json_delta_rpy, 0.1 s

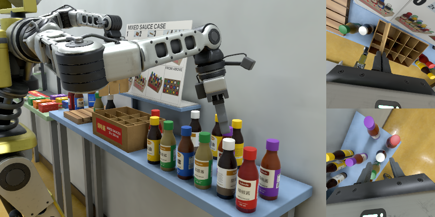R 336 -578 187, 18 -19 -97, -71 -70 0, 50. L 389 43 237, 0 1 -100, 18 -98 -1, 2. Base. Camera -213 -1031 390, 61 76 -23, 78 -62 0

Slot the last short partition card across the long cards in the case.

{"left": {"position": {"x": -0.5, "y": -3.1, "z": -14.6}, "rotation": {"roll": -0.1, "pitch": 0.5, "yaw": -3.0}, "grip": 0.00}}
